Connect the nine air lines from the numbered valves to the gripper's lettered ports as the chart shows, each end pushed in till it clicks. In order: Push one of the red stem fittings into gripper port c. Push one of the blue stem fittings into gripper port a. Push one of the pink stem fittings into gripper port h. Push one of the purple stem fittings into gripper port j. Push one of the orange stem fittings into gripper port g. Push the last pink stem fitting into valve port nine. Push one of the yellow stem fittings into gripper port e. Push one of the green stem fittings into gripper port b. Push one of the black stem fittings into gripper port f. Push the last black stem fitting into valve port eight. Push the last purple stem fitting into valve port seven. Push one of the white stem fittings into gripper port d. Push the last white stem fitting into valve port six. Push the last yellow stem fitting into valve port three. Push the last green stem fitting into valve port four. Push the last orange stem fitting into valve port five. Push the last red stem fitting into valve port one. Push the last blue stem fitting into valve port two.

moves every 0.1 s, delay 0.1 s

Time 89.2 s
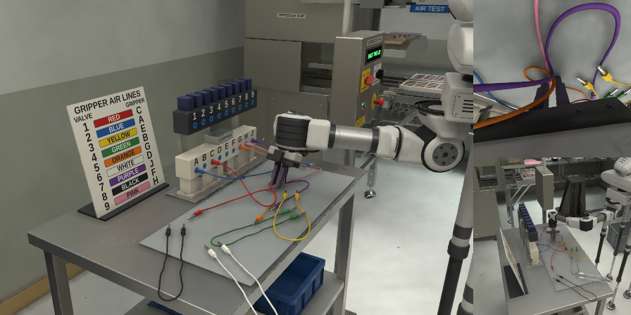C520 R527655597471591469573499432013e532582528

hold
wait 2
R503488495e500489494
R507472490500501500500e501480488
R512454484500504500500e505459483
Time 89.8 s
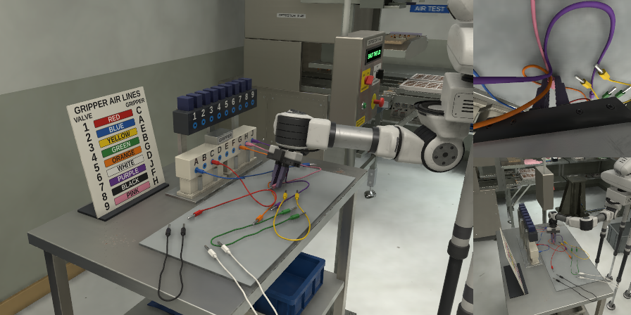C520 R528652596471591469573500431012e532581527

R514446483500507500500e509451480
R510437488500510500500e511452481
R504433496499513500500e511461484
R500429501499515500500e512465487
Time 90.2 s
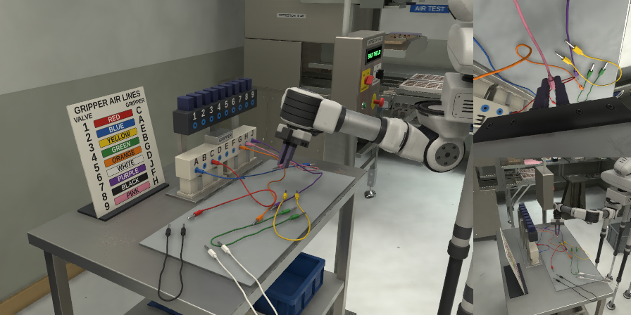C520 R532630591468591473565500424012e535564519

R499429503499516501500e510474490
R498429508500518501500
R498434516500521500500
R497447534499528500500
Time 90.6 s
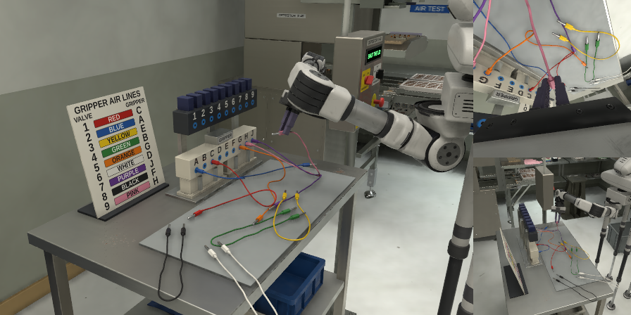C520 R532602593462591481545500411012e539553515

R496462552499534501500
R496481566500539501500e500502537
R496494572501539501500e499508538
R495501574501540501500e499513540
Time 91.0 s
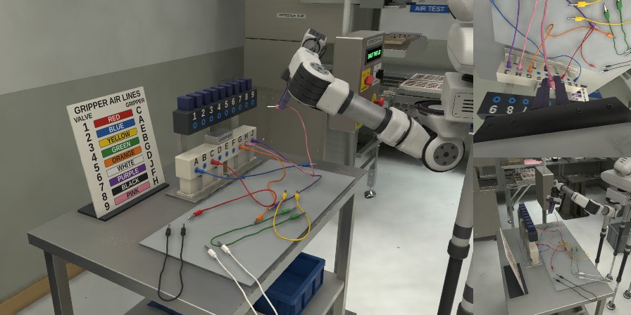C520 R530589614458591499500499400012e541550525

R494503573501538501500e500516541
R489509566501532501500e500519537
R483515554501524501500e501519533
R480519537501514500500e500518523
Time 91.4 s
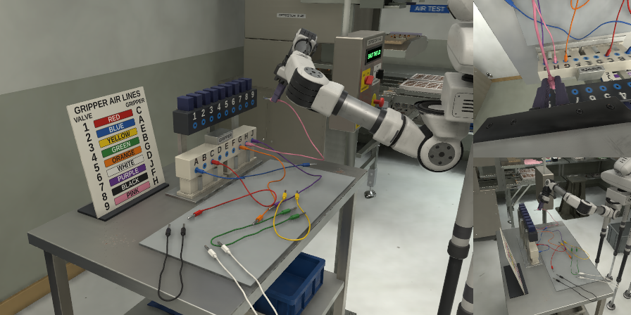C520 R527591641463591519454499411012e541556541

R481518522e499514515
R488512510
R494505504500500501500
R499501501
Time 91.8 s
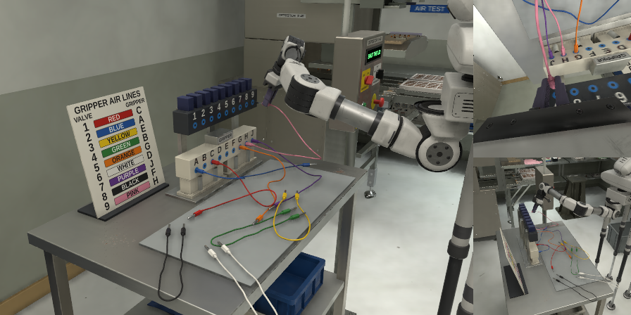C520 R521596649464591522447500415012e541562547

hold
hold
hold
hold
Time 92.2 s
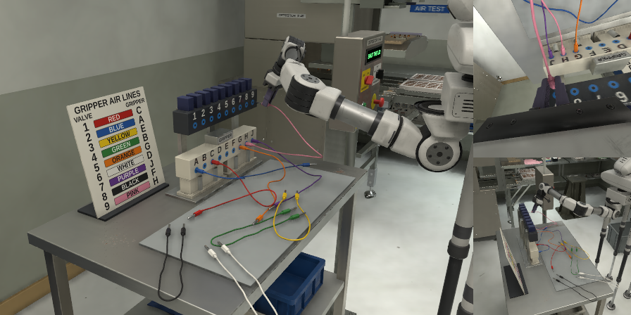C520 R521597649464591522447499415012e541562548

R500501500
hold
hold
hold
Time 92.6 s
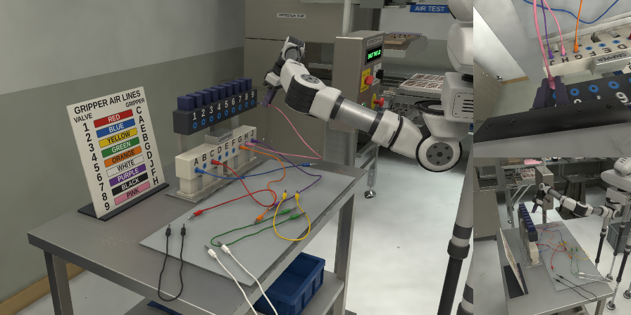C520 R521597649464591522447499415012e541562548

R498500502
R495500504
R495500505500500499500
R495500504
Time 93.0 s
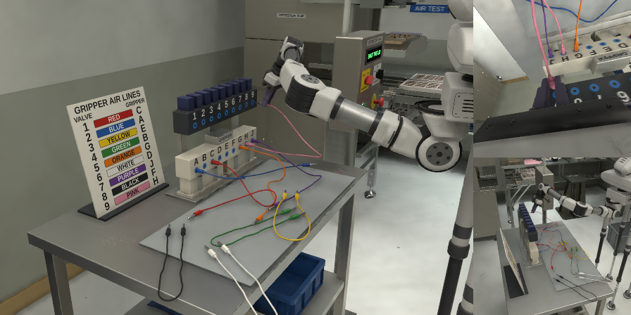C520 R519597650464591522447499415012e541562548

R495499503
R494500503
R492500505
R489500507
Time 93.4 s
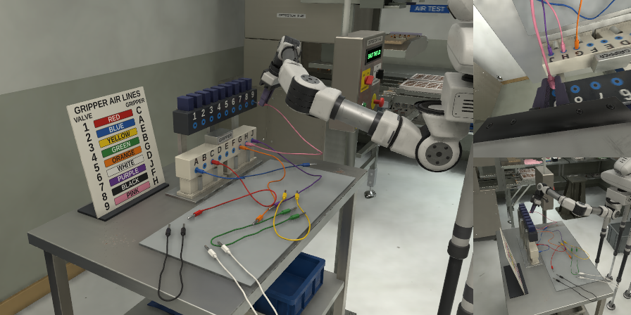C520 R517597652465591522447500415012e541563550

R487500507
R486500508
R486500508
R484501509
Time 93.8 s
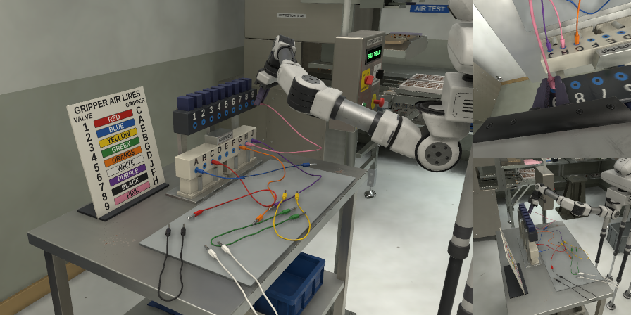C520 R514597654466592521447500415012e542564554

R488501507501500502500
hold
R497501501e499496495
R501501499
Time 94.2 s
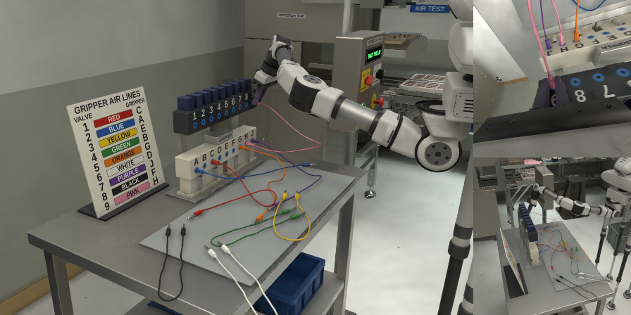C520 R512597655466592520447499415012e544564556

R502501498
hold
hold
R500499500500500500500
hold
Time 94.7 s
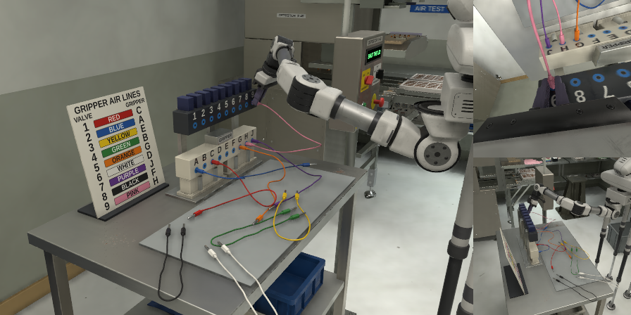C520 R512597655464591522447500415012e543563554

hold
hold
R501500499500500500514
R501500500500500500511
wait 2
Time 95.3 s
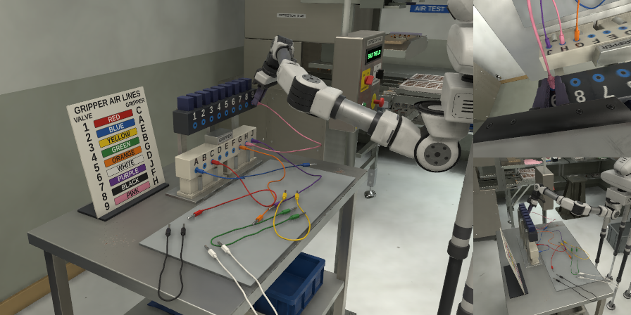C520 R512597655464591522447500415014e543563554

R500499499
R507492495
R516484489
R525479477501503500500
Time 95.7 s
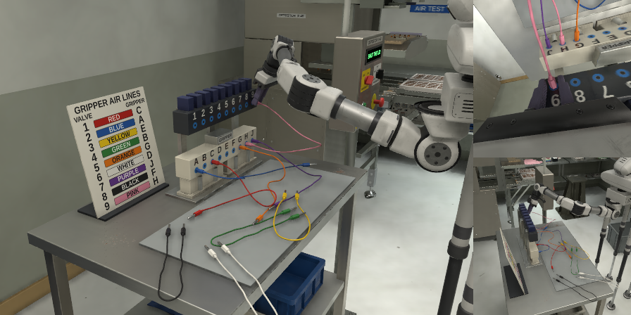C520 R513596655464591522447500415023e543563554

R528481465501507500500e490488461
R524492451500513500500e486494444
R517504442499518500497e484506433
R512515437499522500500e484518427
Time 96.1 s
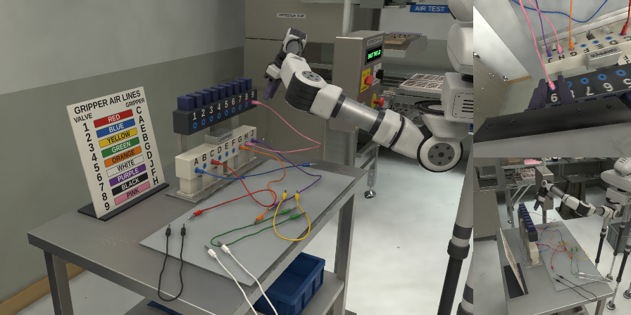C520 R523589642466590526439500420023e539559539

R510520437499524499500e488525426
R510526438499525500500e494532428
R509532440499525500500e499539431
R508540445499526500500e504544435
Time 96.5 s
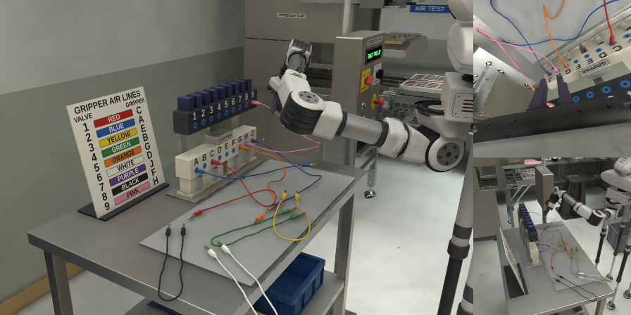C520 R528596617476590535418500443020e535567510

R507545450500526499500
R507552455499526500500
R506555459499525500497e517550455
R505556465499524500500e519546462
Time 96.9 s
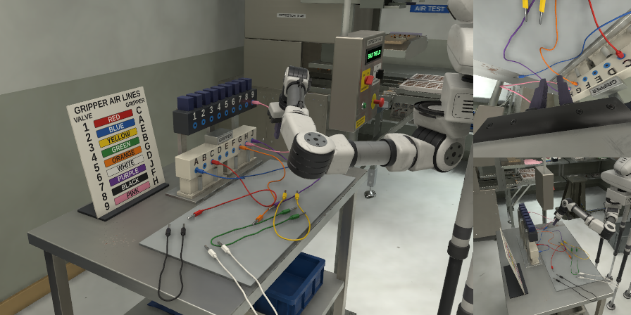C520 R531613597490590541403500476020e538586486

R504555469500521500500e520541468
R504553474500518500500
R503550478499514500500
R502541484499511500500
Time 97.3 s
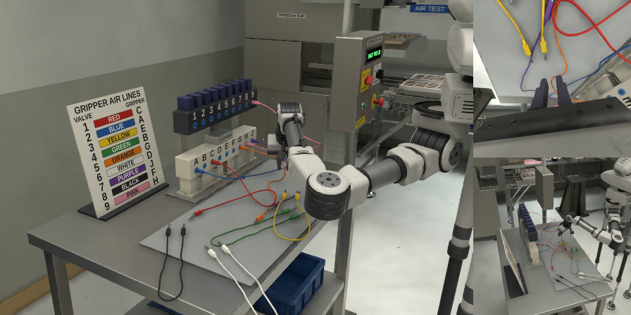C520 R533636584502590543400500506017e546604472

R501533489499507500500
R501519494500504500500
hold
R500501499
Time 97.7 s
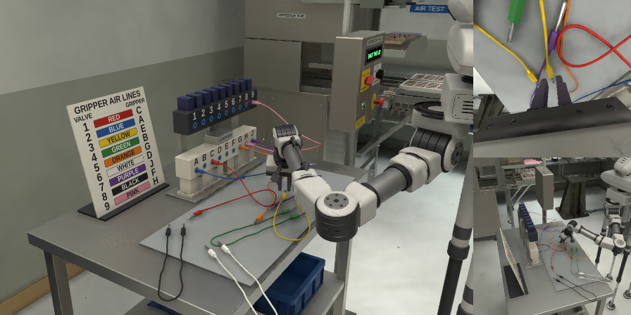C520 R534649579508591542401501517017e550613468

R500500500
hold
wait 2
R500499500
hold
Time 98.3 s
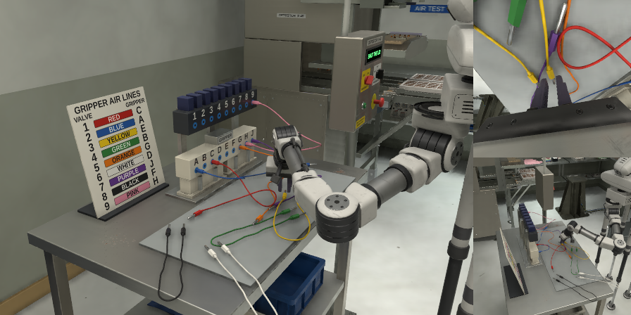C520 R534649579508591542402500517017e551613468

hold
hold
R500506499e502500498
R500511499500500501500e503501498
R500514499
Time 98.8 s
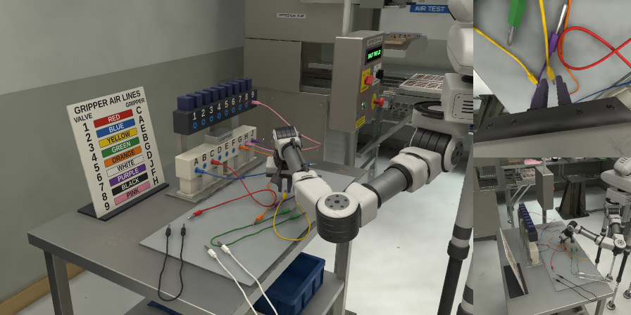C520 R534650579508591542402500517017e551613468

R500513500
R500508500
hold
hold
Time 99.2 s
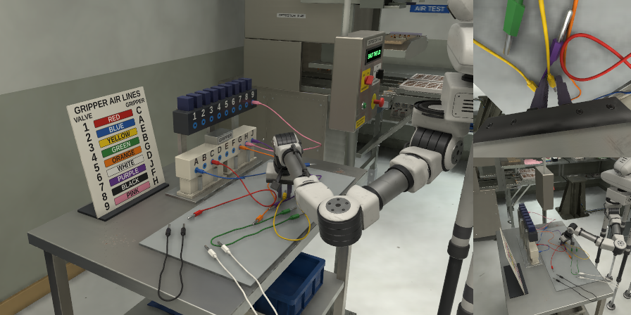C520 R534654579507591542402500517017e552615468

R500501500500500500483
hold
hold
hold
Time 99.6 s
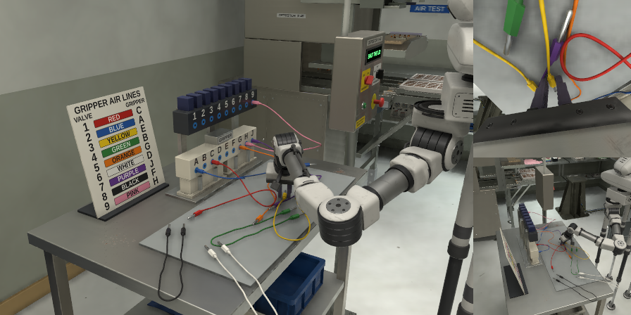C520 R534655579507591542402500517016e552615468

hold
hold
hold
hold
